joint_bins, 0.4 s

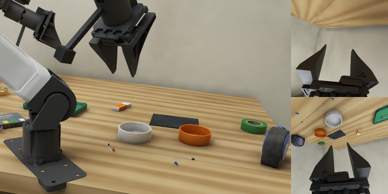R joints -18 -50 131 65 69 -31, 217 -308 150, 60 19 -78, -32 95 -2, 43. L joints -1 -38 154 0 66 -2, 352 240 118, 83 -38 -40, 36 92 -14, 75. Camera -157 -795 257, 65 72 -25, 75 -65 9

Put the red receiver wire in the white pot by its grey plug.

155 149 130 141 160 100 93 128 128 128 128 128 128 255
